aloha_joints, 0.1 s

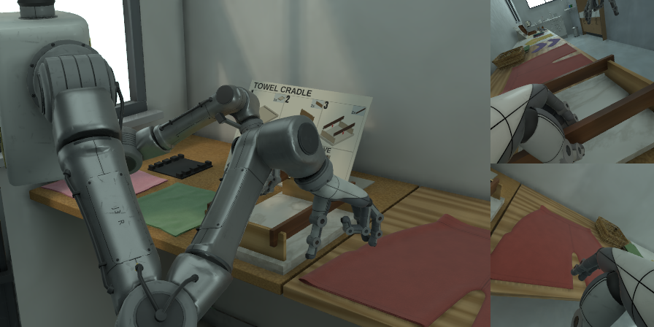R joints 0 45 1 141 35 -94 33, 472 -383 175, 0 0 -100, 100 0 0, 104, tips 9 -10 133, 26 112 135, 7 113 135, -11 44 72. L joints 24 24 -17 109 66 -91 -14, 548 119 86, -25 -16 -95, -45 89 -3, 13, tips 16 -34 134, 26 -64 136, 7 -63 135, -11 -47 60. Torso joints 773. Base. Camera -70 -1226 672, 37 87 -33, 92 -40 -2
[0.423, 0.418, -0.295, 1.907, 1.144, -1.586, -0.243, 0.13, 0.016, -0.034, 0.134, 0.026, -0.064, 0.136, 0.007, -0.063, 0.135, -0.011, -0.047, 0.060, -0.004, 0.784, 0.011, 2.466, 0.608, -1.635, 0.578, 1.00, 0.009, -0.010, 0.133, 0.026, 0.112, 0.135, 0.007, 0.113, 0.135, -0.011, 0.044, 0.072, 0.773, 0.000, 0.000, 0.000]

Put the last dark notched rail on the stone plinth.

[0.427, 0.419, -0.292, 1.910, 1.148, -1.590, -0.237, 0.12, 0.016, -0.035, 0.134, 0.026, -0.065, 0.136, 0.007, -0.063, 0.135, -0.011, -0.046, 0.060, -0.004, 0.784, 0.011, 2.466, 0.608, -1.635, 0.578, 1.00, 0.009, -0.010, 0.133, 0.026, 0.112, 0.135, 0.007, 0.113, 0.135, -0.011, 0.044, 0.072, 0.773, 0.000, 0.000, 0.000]
